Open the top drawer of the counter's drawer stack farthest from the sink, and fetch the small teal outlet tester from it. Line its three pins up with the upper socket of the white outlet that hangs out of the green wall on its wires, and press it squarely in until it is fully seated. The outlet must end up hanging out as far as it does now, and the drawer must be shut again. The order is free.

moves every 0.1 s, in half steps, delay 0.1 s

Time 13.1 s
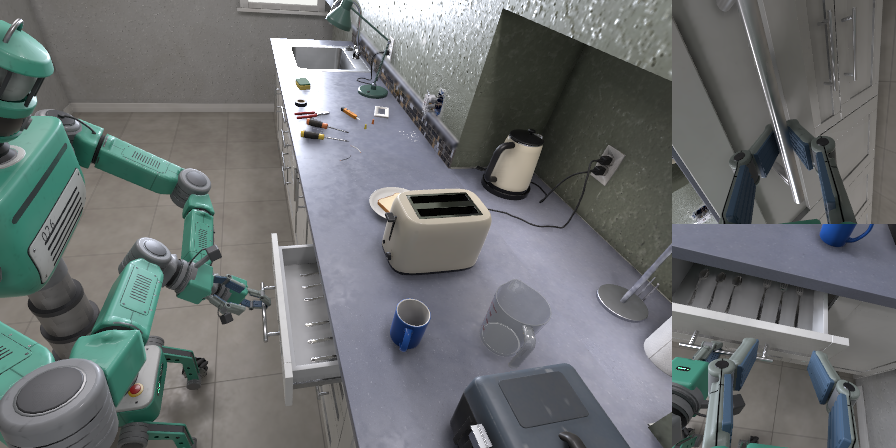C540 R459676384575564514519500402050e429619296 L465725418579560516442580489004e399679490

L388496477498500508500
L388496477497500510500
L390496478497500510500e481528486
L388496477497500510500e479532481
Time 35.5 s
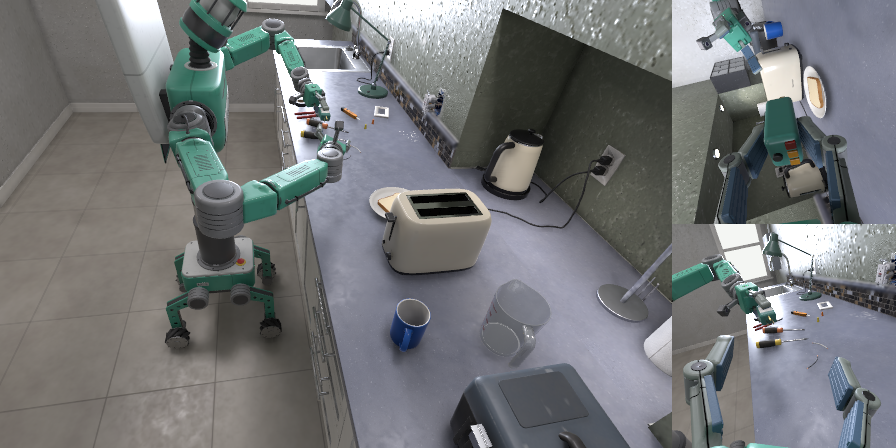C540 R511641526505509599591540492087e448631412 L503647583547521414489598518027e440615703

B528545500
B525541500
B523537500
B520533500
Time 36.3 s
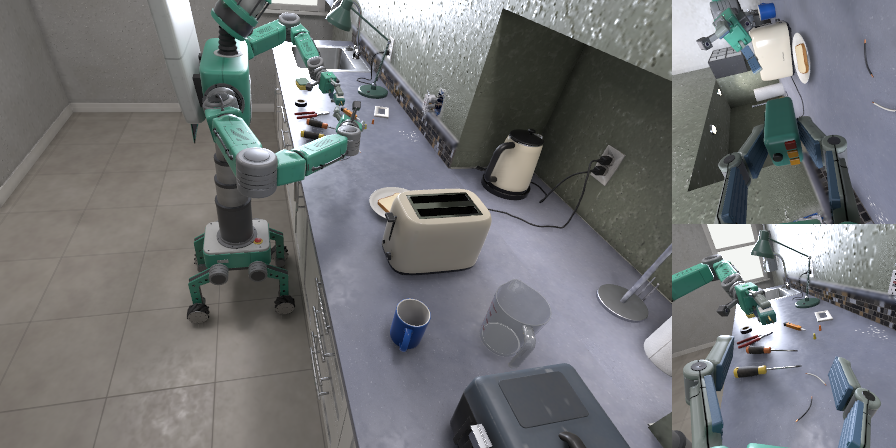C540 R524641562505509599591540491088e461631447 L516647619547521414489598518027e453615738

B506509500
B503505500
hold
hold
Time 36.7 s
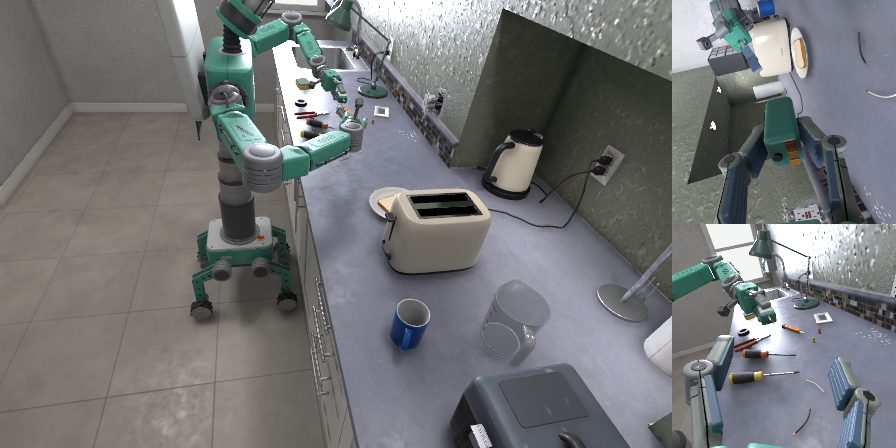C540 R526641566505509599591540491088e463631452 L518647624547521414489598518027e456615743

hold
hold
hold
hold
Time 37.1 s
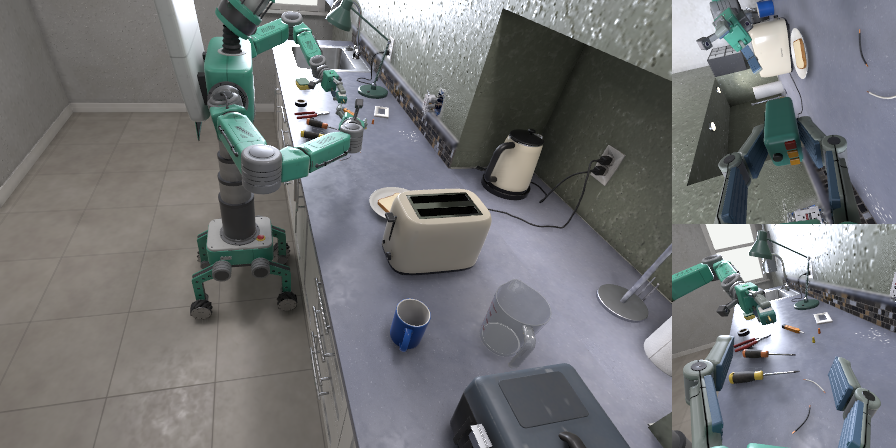C540 R526641565505509599591540491087e463631452 L518647623547521414489598518027e456615743

R494496484501506502500 L502492507496494507500
R493496460507512506500 L509488511490486514500
R493496433511518512500 L517480513482474526500
R495496419516524515500 L524474518477464535500
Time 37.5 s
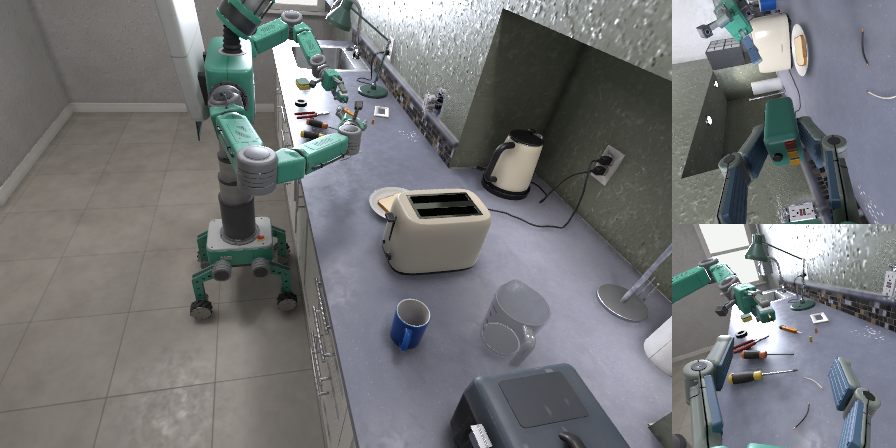C540 R526641561510507599590542488087e458632450 L519647624549521416483598514027e455614743

R501500425524526518500 L529470523473458542500
R504504445529526515500 L532472526471456543500
R509506463531526513500 L534472527470454545500
R512506472531526513500 L534472527470454545500
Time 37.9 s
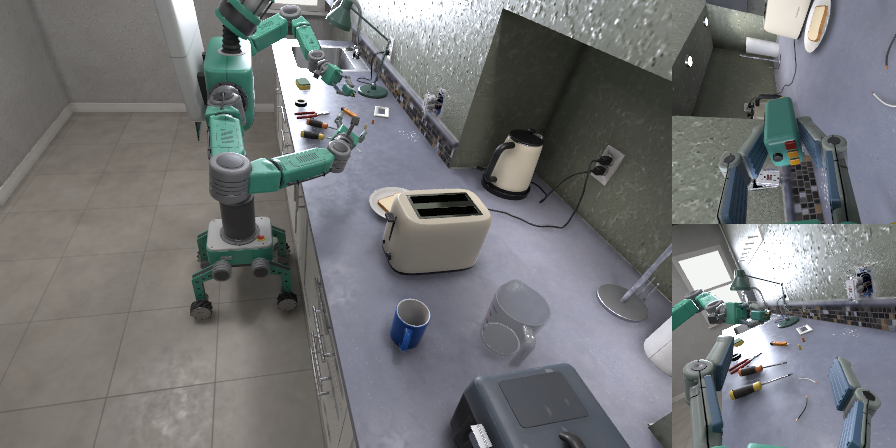C540 R526642546527493596581555481087e443635445 L525641628566522428456589487027e455607741

R520506489530522513500 L532470526470454545500
R533508510526520512500 L530470526470456543500
R549510538517516511500 L532472524470456543500
R560510559513512512500 L533476522467456542500
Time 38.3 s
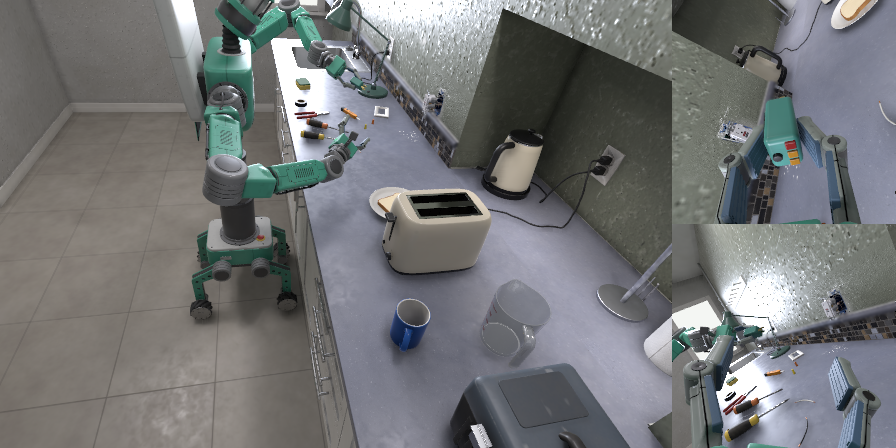C540 R531644543544477587572567481087e443636445 L533636633578533446440564452027e455597736

R564508573511510512500 L533482514460460538500
R567510578509508511500 L533490508455462533500
R569508579509508511500 L535498500448464526500
R567508578511510512500e597508560 L537504494444466521500
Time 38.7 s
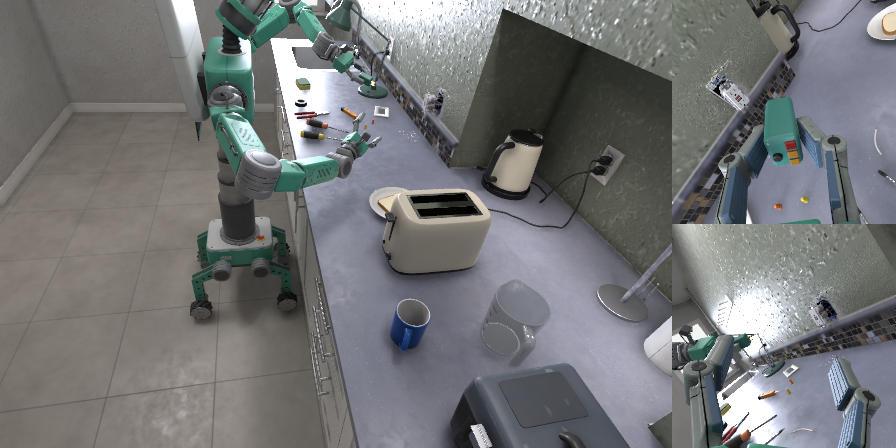C540 R544647557552474581565574482087e464634452 L540632636581543459446528421027e457594732

R567508578511510512500e590516562 L538506492442466520500
R567508578509508511500e588512570 L538504492442466520500
R567506576510508509500e582512574 L536504492442464518500
R567506576512510510500 L536506492442464518500
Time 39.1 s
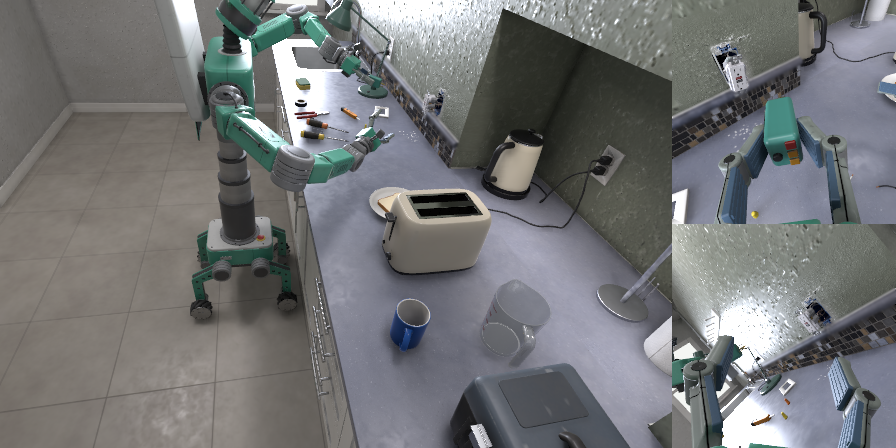C540 R559650573559473576557580484087e483636465 L549634634584540463467484407027e465605729

R567508578511510512500 L538506492442466518500
R567508578511508512500 L538508492441468516500
R567506578511508512500 L539512495441468508500
R567506578511510512500 L543518496440468499500
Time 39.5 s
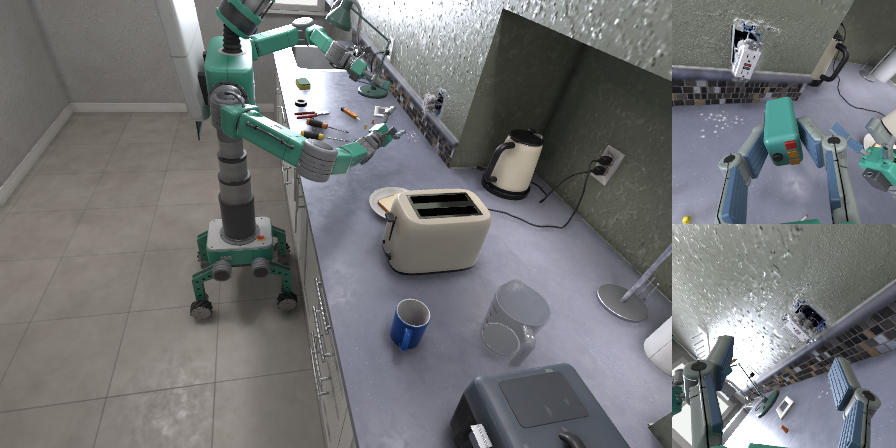C540 R574653589565472571550586488087e498639482 L558636632587538468495443418027e472617725

R565506576509510511500 L548526502439468488500
R564506573509508511500 L549532504439470480500
R553504561510508509500 L547532503442470477500
R538500547508506507500 L543530502446472478500
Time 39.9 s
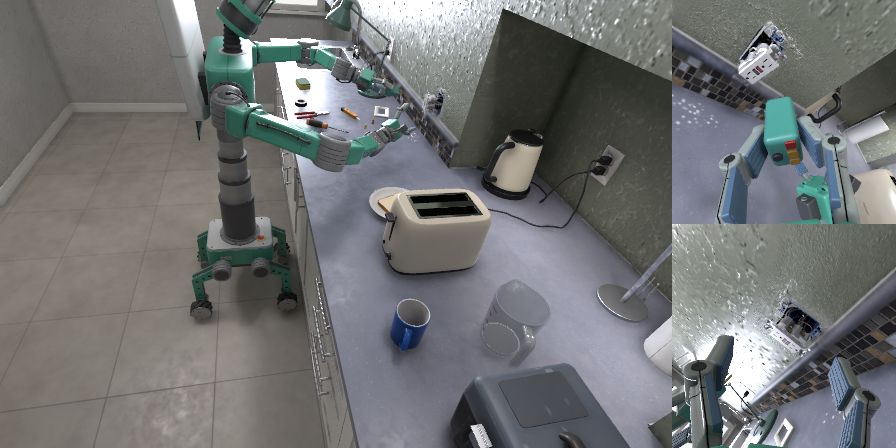C540 R589656605571473565542590491087e508642501 L569642632595521476506413450027e477638719

R520496525 L534522499455478483500e502608442
L523514500469484487500e496592449
R498494499 L510506501484490491500
L500500500
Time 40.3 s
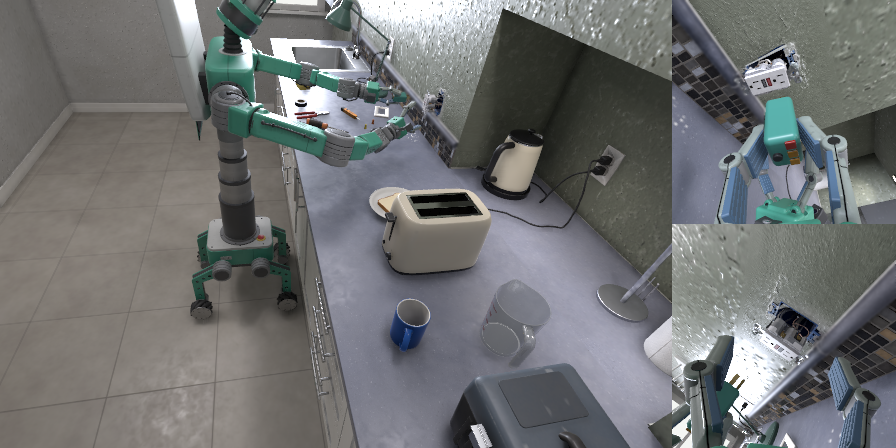C540 R595657611574473562539592493087e511644510 L577648632599503488501402482027e477660708

hold
L496496501500500500500
R498496501499500502500
R505496506503498505500 L501496502
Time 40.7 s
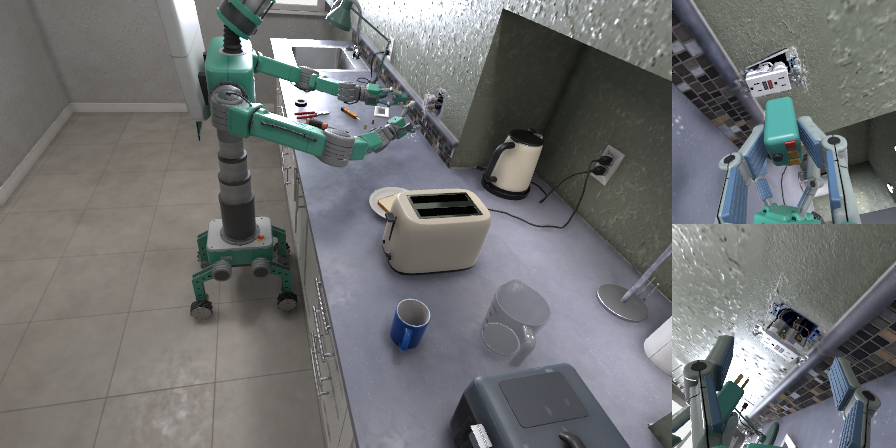C540 R595656611574473562539592493087e511644510 L577648632600501490499401484027e477662707

R512494508505494510500 L508496502498502499500e498514491
R525494516508488517500 L513496504499504498500e498520487
R536492521510484524500 L520500504499504498500e498518487
R539490522513482527500 L524498505499504496500
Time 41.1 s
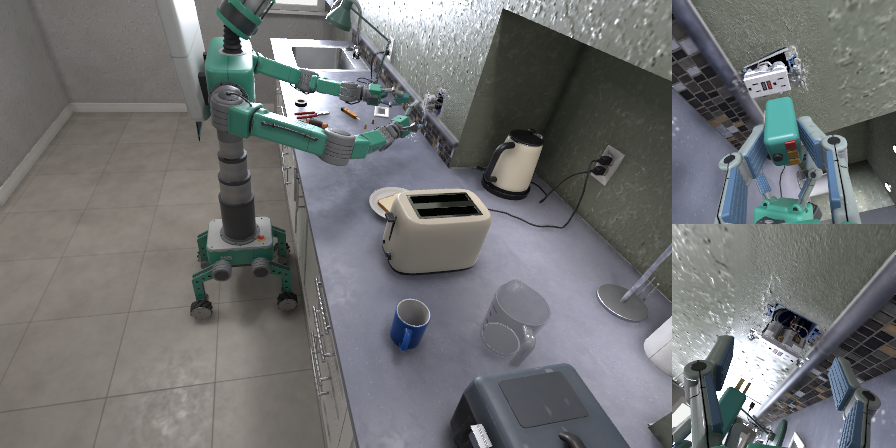C540 R599656613572477565530595500087e511643512 L580648632599500489498401485027e477664706

R541492523512482529500 L524500505497506495500
R541492525511484526500 L522498504e501506488
R538490528510486522500 L520498504499504498500e501510484
R534490533508492517500 L516498503499504498500e501512484
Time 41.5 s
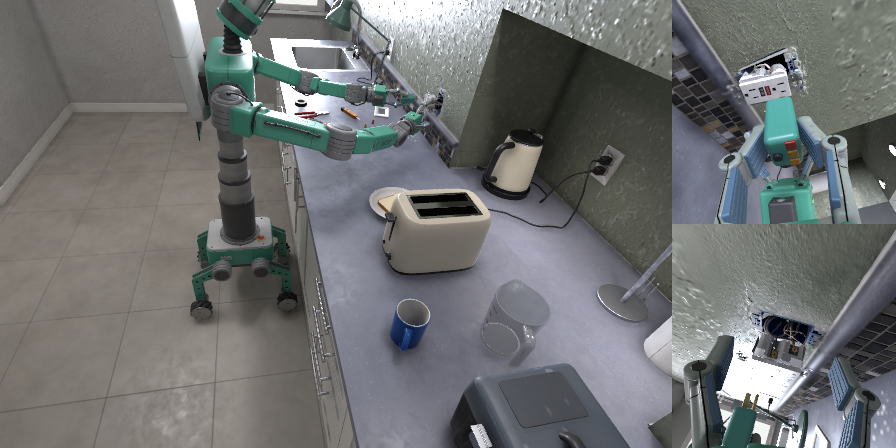C540 R609655618567485572511599511087e513643519 L586649633599498486496401486027e477666704

R530490538503496509500 L510498503e500512487
R519490541 L503496503e501506490
R510488538 Le500504494
R500490535 L496496501
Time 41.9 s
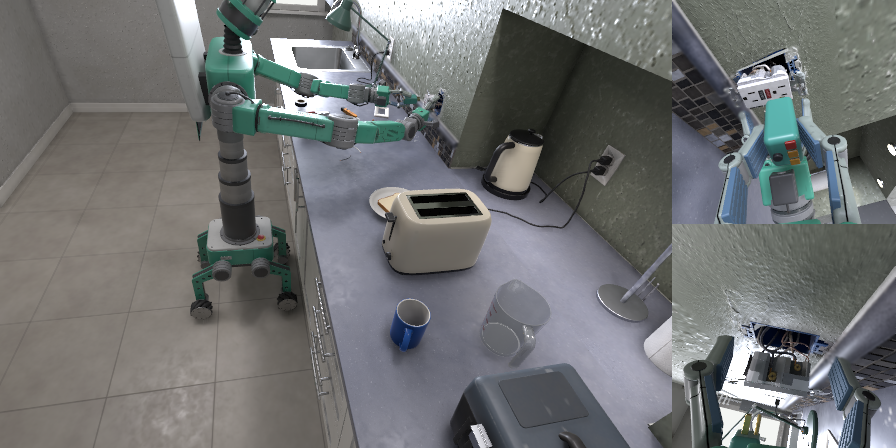C540 R615654626566487574505599514088e514640533 L588649633599497484495401487027e477668702

R496492534
R495492530
R495494526
R494494515
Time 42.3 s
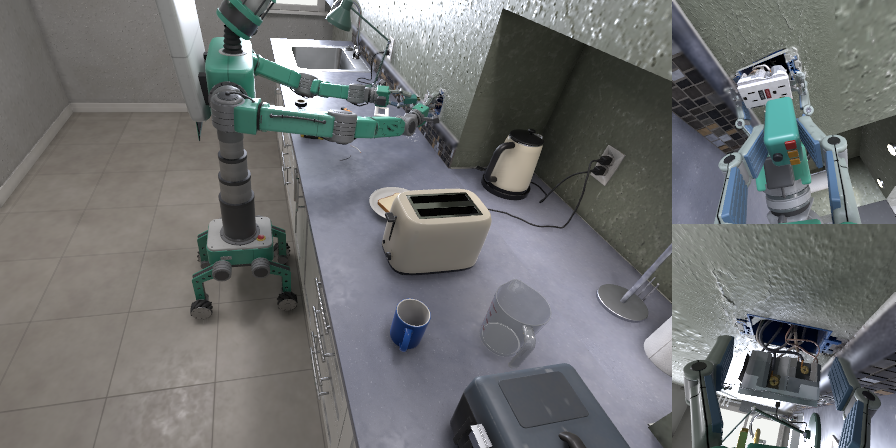C540 R616653632566487574505599514088e514640541 L588649633599497484495401487027e477668701

hold
R494496500
hold
R494496500500500500460
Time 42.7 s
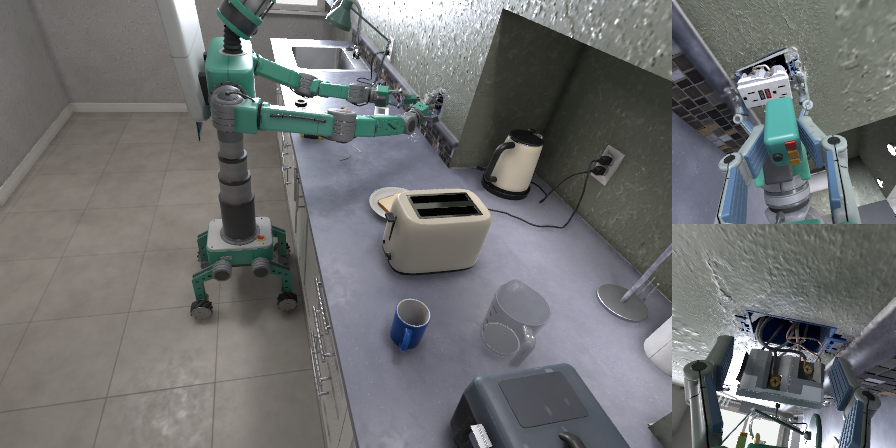C540 R616653634566487574505599514087e514640543 L588649633599497484495401487027e477668702

R494496498500500500460
R492496498500500500460
R492496500
R492496500500500500470
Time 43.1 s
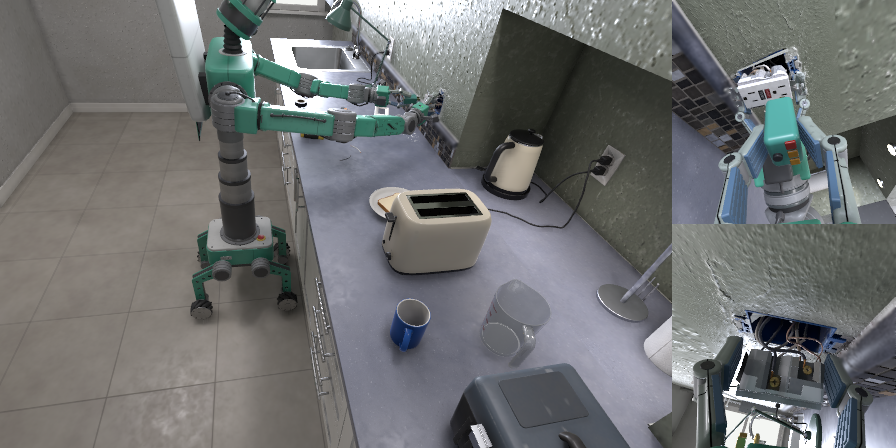C540 R616653634566487574504599513067e514640544 L588649633599497484495401487027e477668702

hold
hold
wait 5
R490490499
R488490497
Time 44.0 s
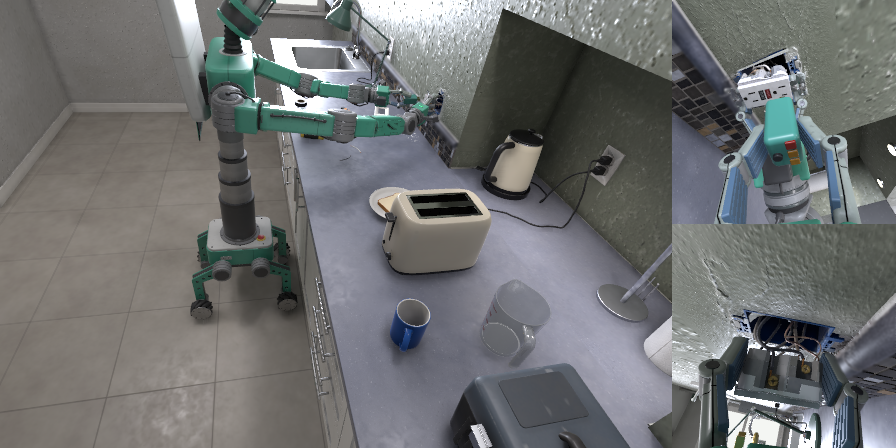C540 R616653634566487574504599513066e514640543 L588649633599497484495401487027e477668702

hold
R488488499
hold
hold
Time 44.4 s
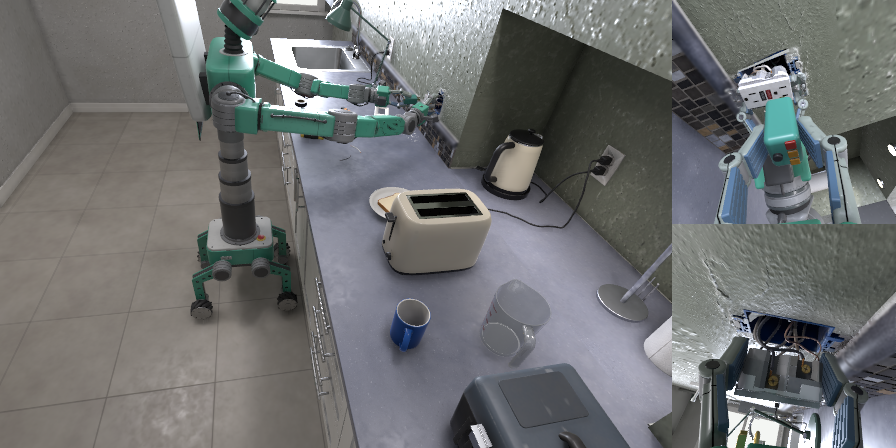C540 R616653634566488574504599513066e514640542 L588649633599497484495401487027e477668702

L498494499
L502492501501502498500
L508492500
L512492501
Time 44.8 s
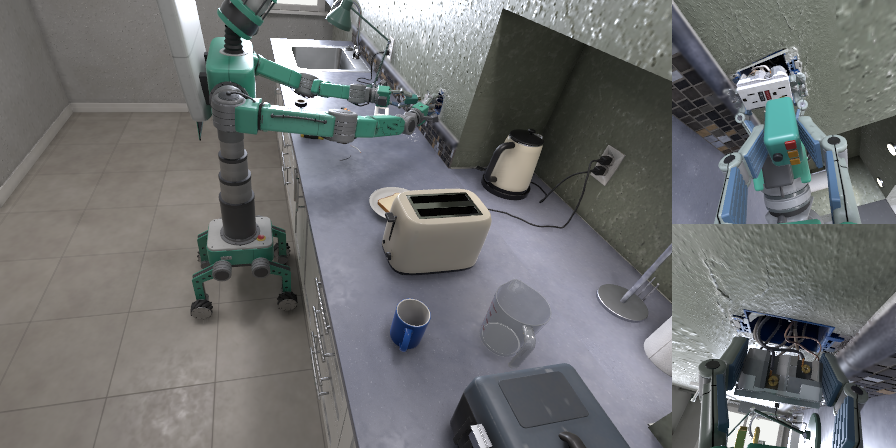C540 R616653634566488574504599513066e514640542 L589649633599496483494401487027e477668701

L511492499
L508492500501500498500
hold
L498494499
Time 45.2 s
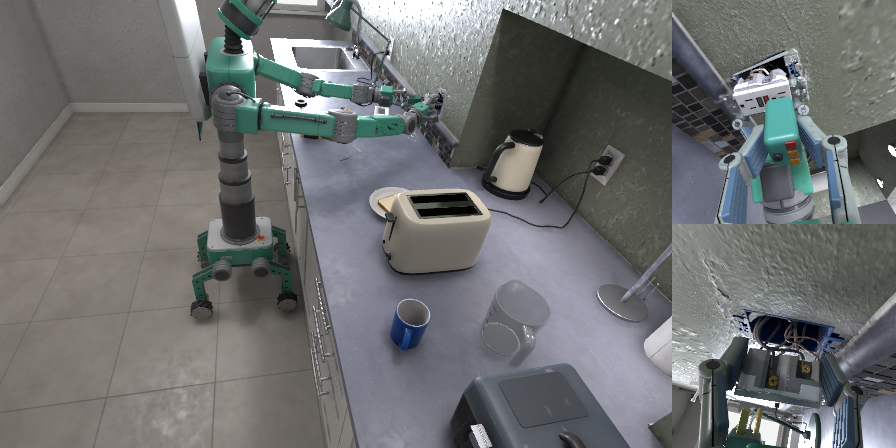C540 R616653634566488574504599513066e514640542 L593649633598496483493401486027e478667700

hold
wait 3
L492492500
hold
hold
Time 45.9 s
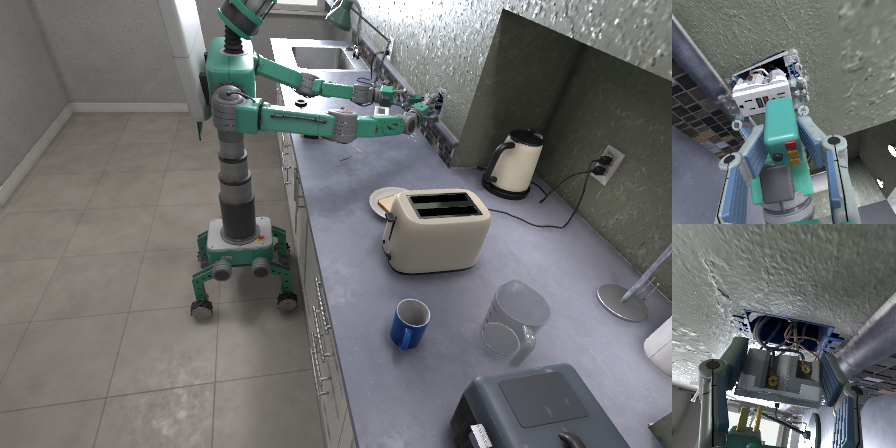C540 R616653634566488574504599513066e514640542 L592649633598496483493401486027e478667700

hold
hold
L498494499
L502494501
L504494501
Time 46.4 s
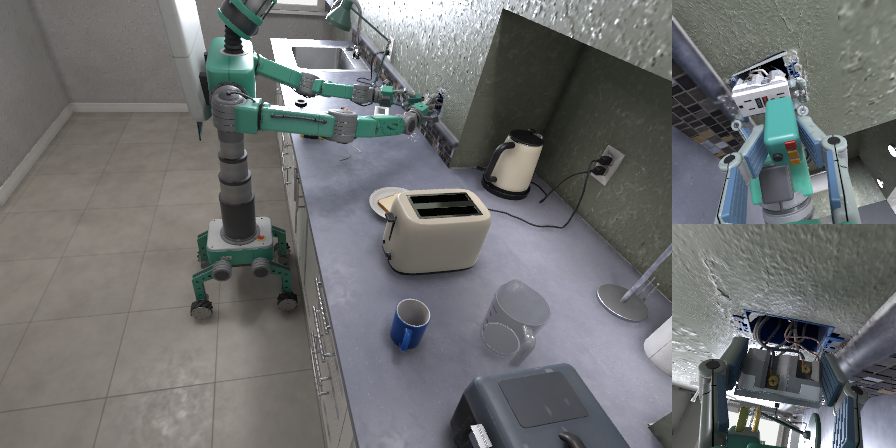C540 R616653634566488574504599513066e514640542 L593648633598496483493401486027e478667700

L504494501
L504494501
L504494501
hold
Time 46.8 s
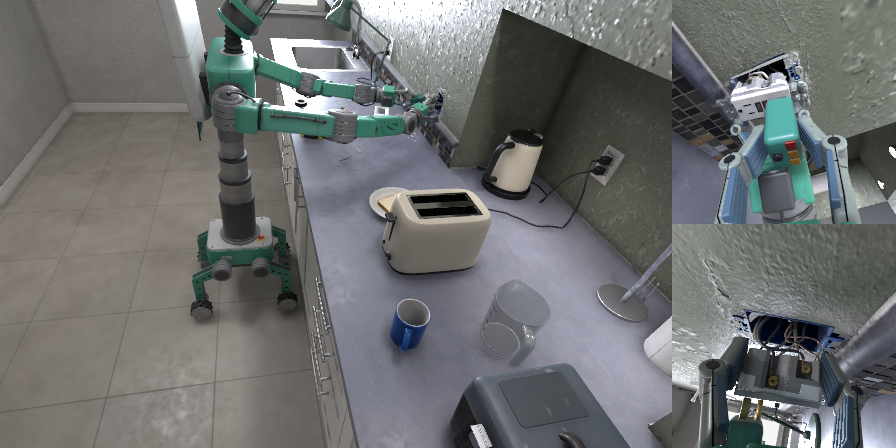C540 R616653634566488574504599513066e514640542 L595648634598496483493401486027e478666699

L498494499
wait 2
L500494500
R488490499 L502494501
R486490498 L508494500
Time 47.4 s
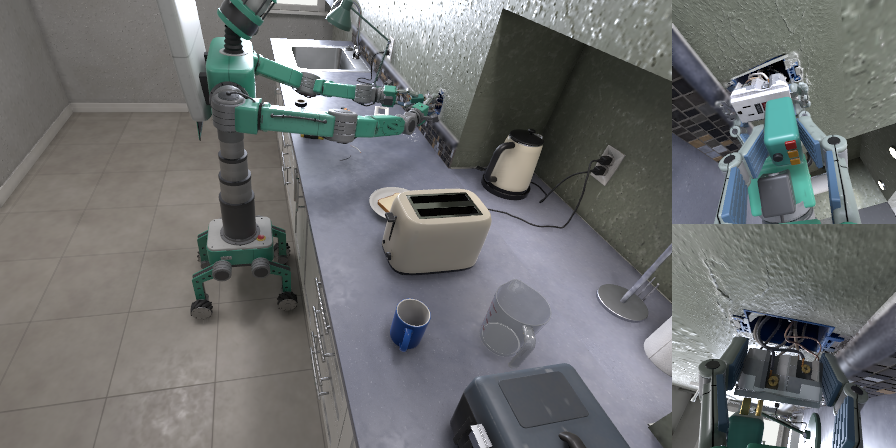C540 R616653634566488574504599513066e514640542 L595648634598496483493401486027e479666698

L512494501
R484490497 L515494500
R482490497 L516494501
L520492502
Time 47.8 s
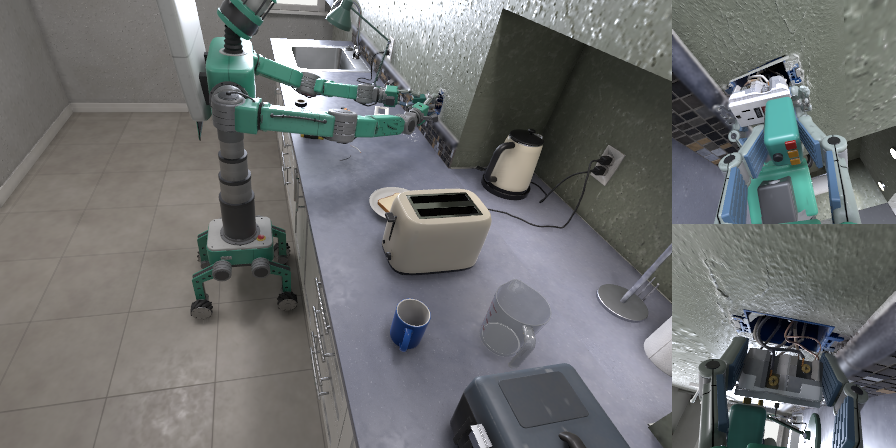C540 R616653634566488574503599513066e514640542 L597648634598495483493401486027e479665697

L520492502502500501500
R482490499 L522492504
L523492507
hold
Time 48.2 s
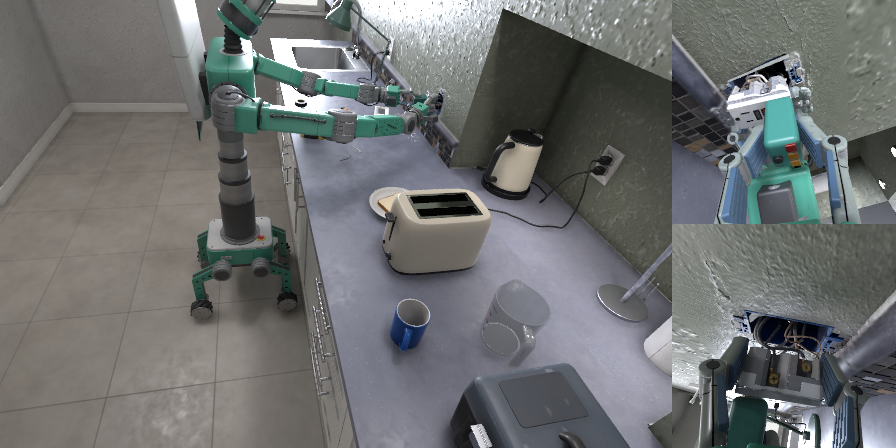C540 R616653634567488574504599513066e514640542 L599648633598496482494401486028e480664696

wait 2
L515494506
L511494505
L505494506
R480490498 L499494504
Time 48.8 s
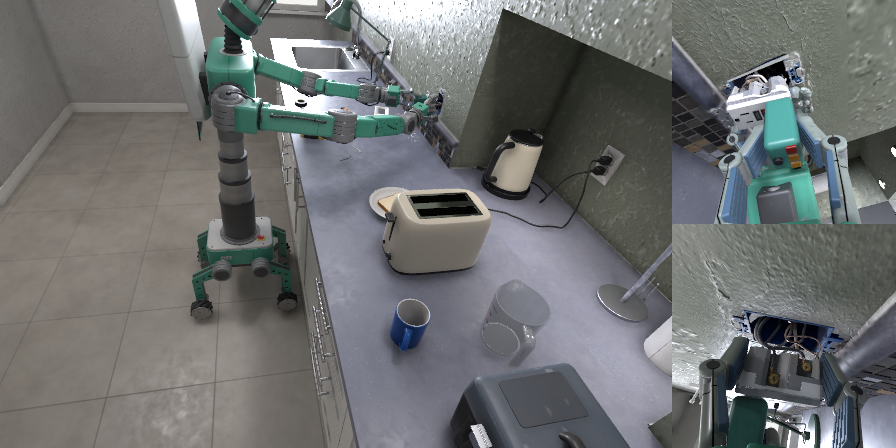C540 R616653634567488574504599512066e514640542 L599648633598496482493401486027e480664696

L495494503
R480490498 L491494502
L491494503
R482490499
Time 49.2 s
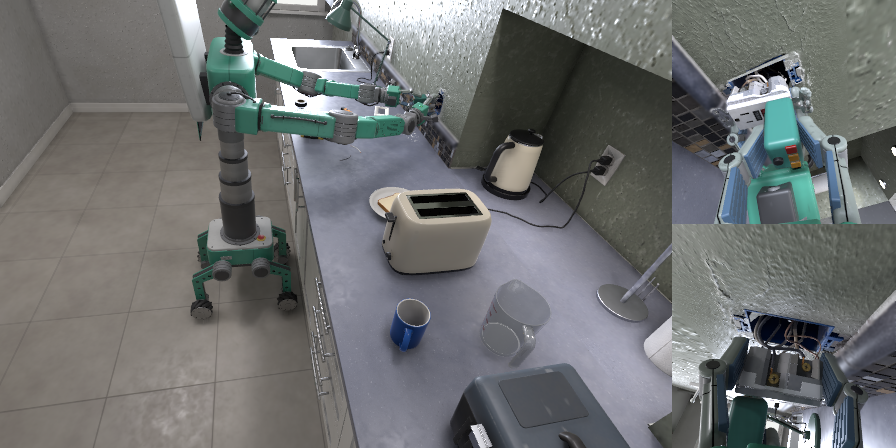C540 R616653634566488574504599513066e514640541 L599648633598496482493401486027e480664696

hold
hold
L495494503498496499500
L499494502498494499500
R480490498 L505494504501492498500
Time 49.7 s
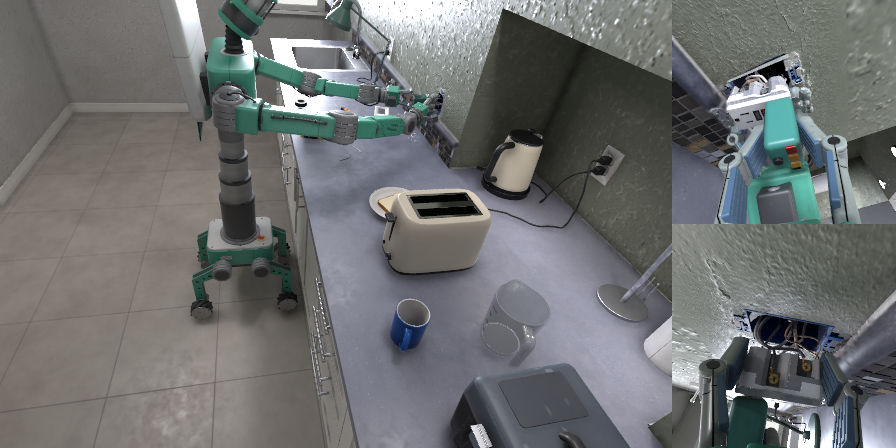C540 R616653634566488574504599513066e514640541 L599648633598496482493401486027e480664696

L512494503501492498500
R477490500 L517492507
L522492509
L524492509
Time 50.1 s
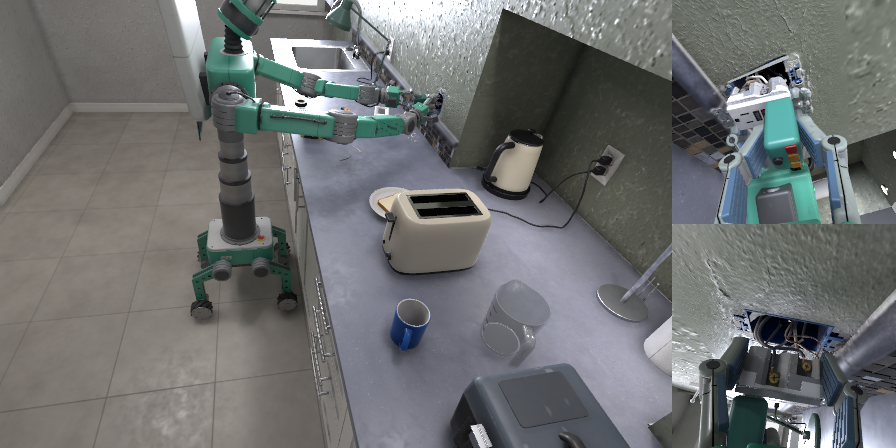C540 R616653634567488574504599513066e514640541 L599648633599495485493401486027e480665694

hold
hold
hold
L513494506
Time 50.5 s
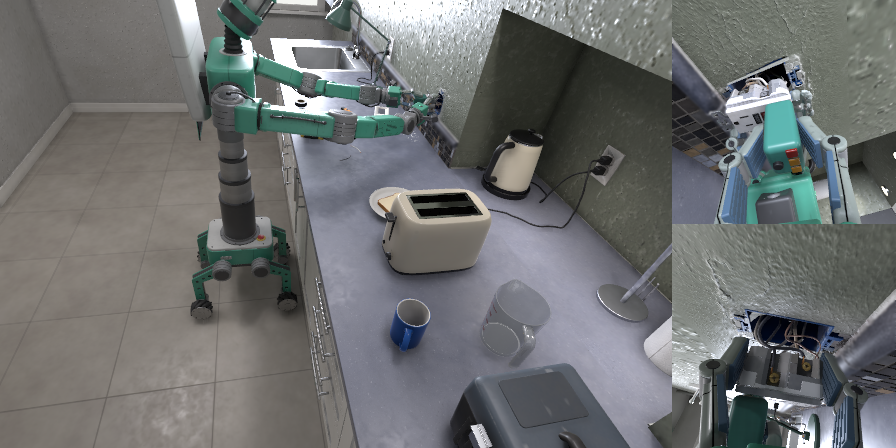C540 R616653634567488573504599512066e514641541 L600648633599495485493401486027e480664693

R479490500 L511494505
L505494504
R484490499 L497494503
L493494502
R485490500 L489494501
L487494500
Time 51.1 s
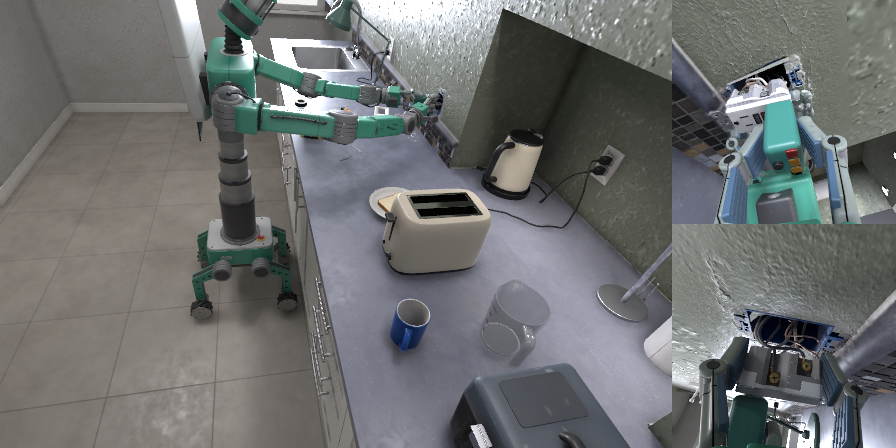C540 R616653634566488574504599512066e514640541 L600648633599495485493401486027e480664694

hold
hold
R485490500503500497522 L487496500500498500527
hold
hold
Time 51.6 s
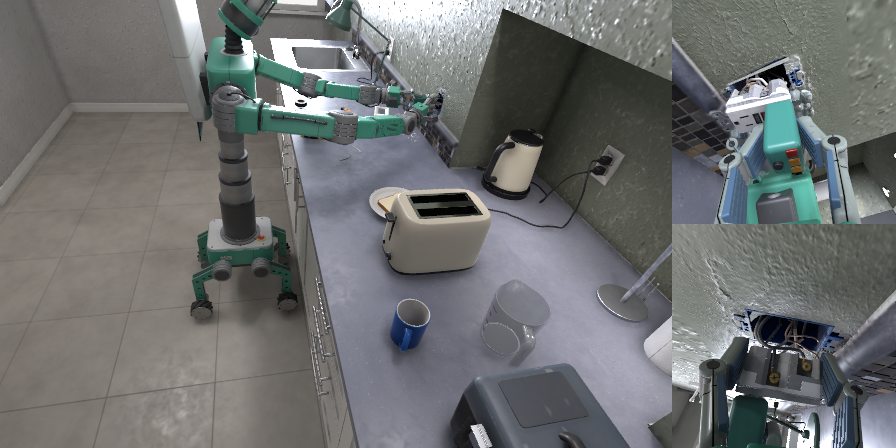C540 R616653634566488574504599512066e514640541 L600648633599495486493401486027e480665694

hold
hold
hold
hold
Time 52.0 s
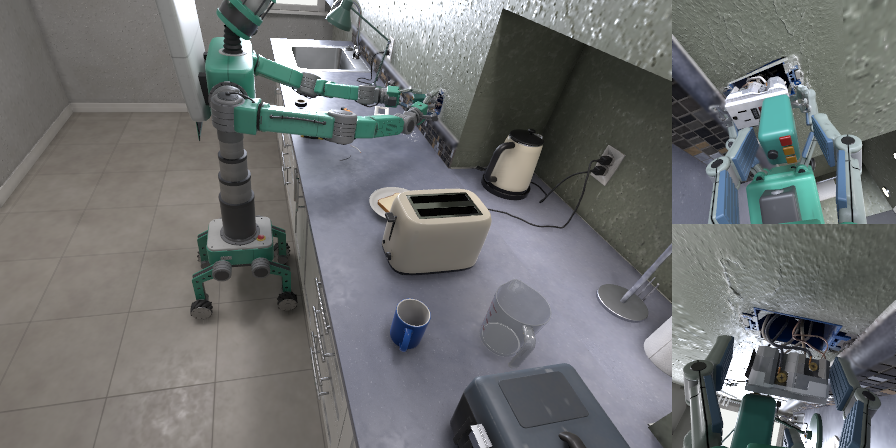C540 R615651633566486574506599514088e514640541 L599648633599495486493401486054e480665694

L498496501
R491502502499500502500
L495496503
R492502498 L491496503
R491504487 L478494504
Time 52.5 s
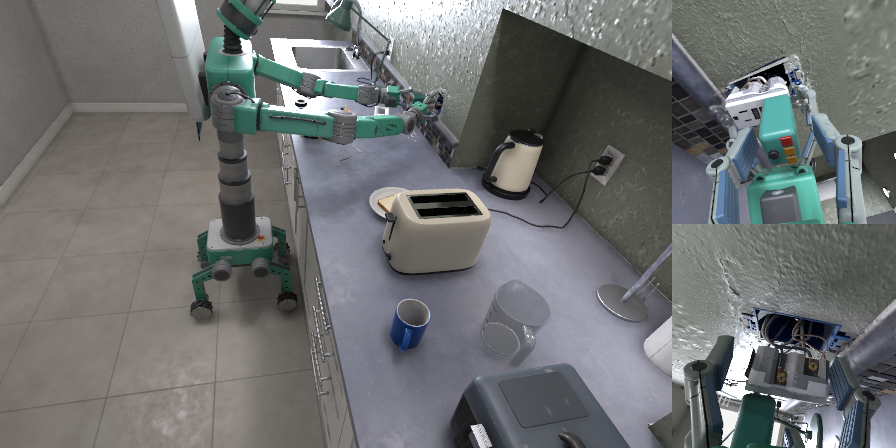C540 R615651633566486574505599514087e514640541 L598648633599495487493401486054e480665694

R493506473 L465490504
R490508457 L452482509503500505500
R486504448 L441470508505500512500
R474500438 L433456509509500517500
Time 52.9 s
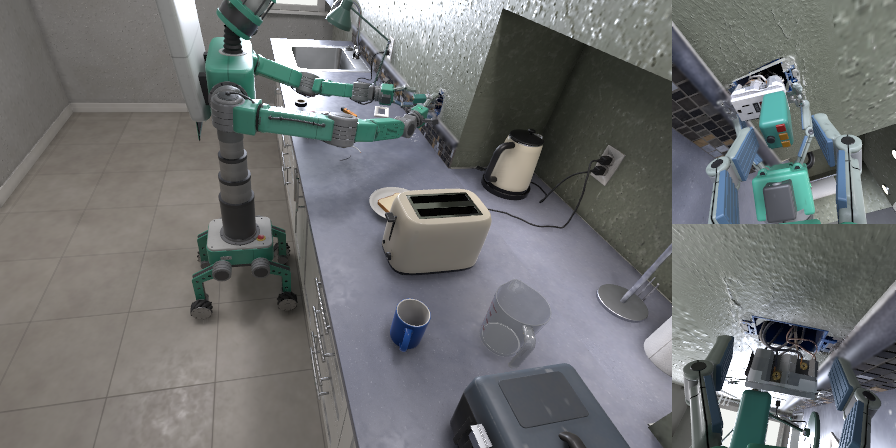C540 R615653627566487574505599514088e514641536 L591646635599498487496401484054e478666699

R461496434 L431450509512502522500
R451492433 L441452508513502520500
R449490441 L457462506509502517500
R457492454 L476478503
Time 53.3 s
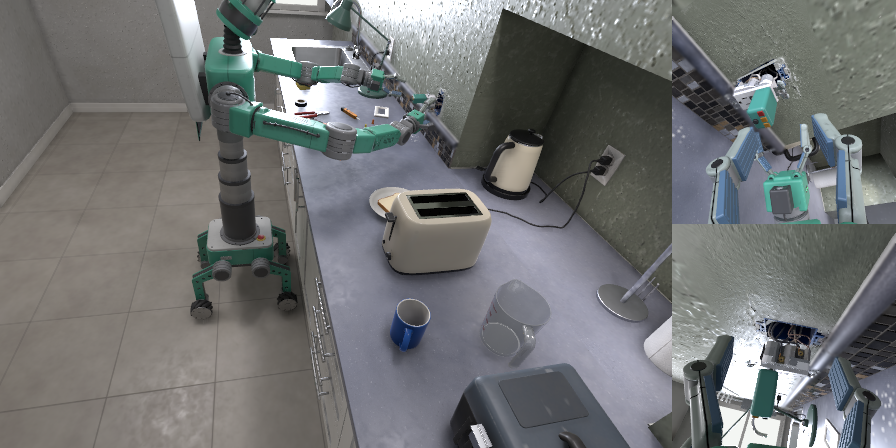C540 R607653613566487574505599513088e513641517 L578637636598513486509403477054e478657709

R471494473
R484494489
R492494500
hold
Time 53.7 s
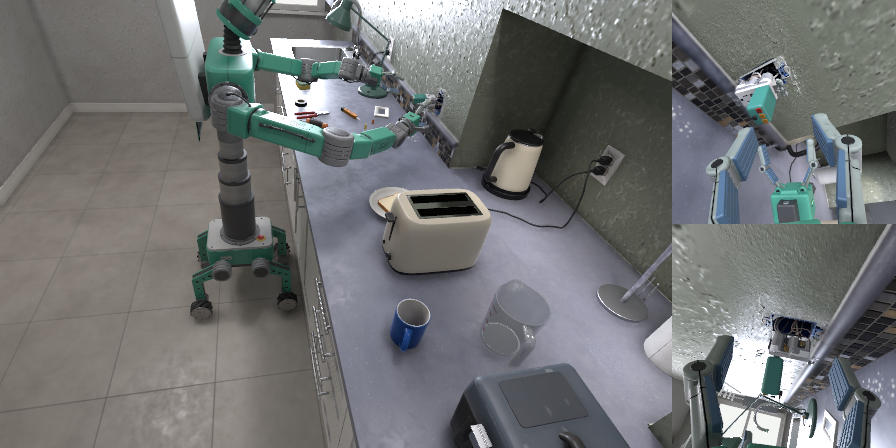C540 R603652607566487574505599513088e510641507 L577636636598516486512404476054e478654711

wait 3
R497498503
R499498504 L499498504
R499498504
L499498504
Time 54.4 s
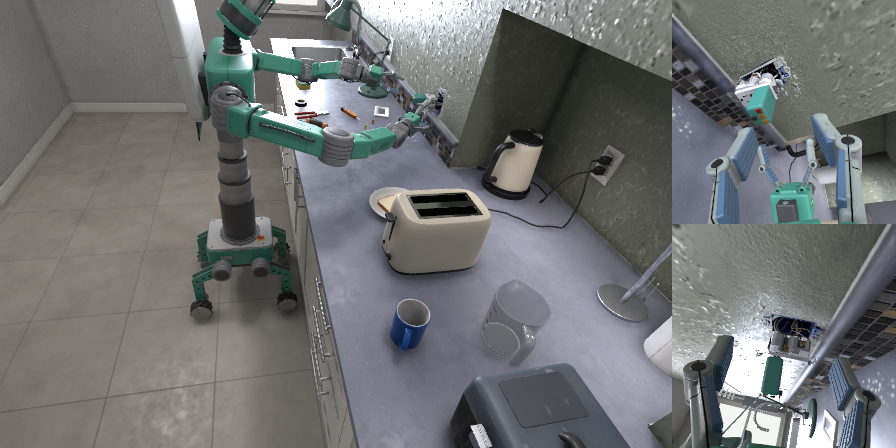C540 R603652608566487574505599514088e510641507 L577636636598516486512404476054e478654711

hold
hold
hold
hold
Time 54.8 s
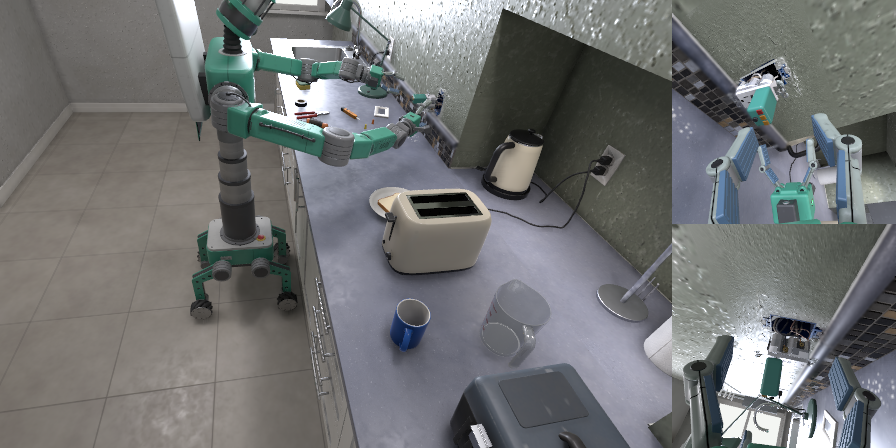C540 R603653608566487574505599513088e510641507 L577636637598516486512404476054e478654711

hold
hold
hold
hold
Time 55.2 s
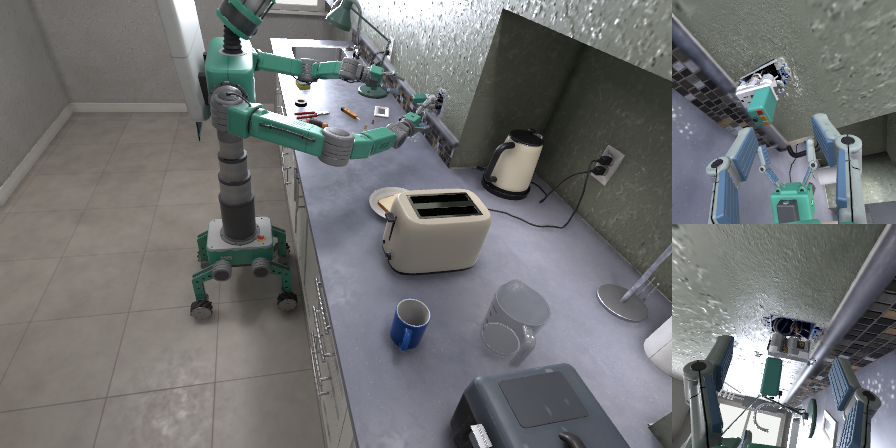C540 R603653608566487574505599513088e510641507 L577636637598516486512404476054e478654711

done
